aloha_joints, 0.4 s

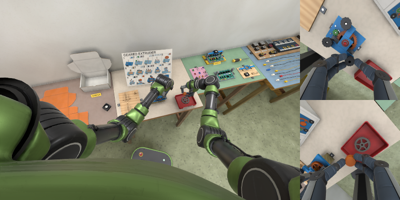R joints 4 21 68 52 -82 95, 620 -144 132, 5 20 -98, -23 -95 -21, 19, tips 0 -19 145, 12 17 146, -12 18 146. L joints -23 16 79 4 -57 171, 582 4 130, -2 3 -100, 86 -50 -4, 16, tips 0 18 145, 12 -15 146, -12 -15 146. Torso joints 826. Base. Head 13 63. Camera 96 13 962, 44 10 -89, 22 -98 0
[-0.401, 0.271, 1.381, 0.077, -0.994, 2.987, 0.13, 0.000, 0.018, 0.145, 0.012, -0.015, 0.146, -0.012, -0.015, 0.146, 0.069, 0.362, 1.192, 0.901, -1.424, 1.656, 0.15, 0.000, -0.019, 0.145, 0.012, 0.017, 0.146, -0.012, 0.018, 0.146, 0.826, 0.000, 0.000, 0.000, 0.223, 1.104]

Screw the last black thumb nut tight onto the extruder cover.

[-0.400, 0.260, 1.375, 0.087, -0.962, 2.983, 0.01, 0.000, 0.012, 0.143, 0.012, -0.011, 0.145, -0.012, -0.009, 0.145, 0.069, 0.362, 1.193, 0.901, -1.424, 1.656, 0.04, 0.000, -0.013, 0.143, 0.012, 0.013, 0.145, -0.012, 0.012, 0.144, 0.826, 0.000, 0.000, 0.000, 0.223, 1.104]
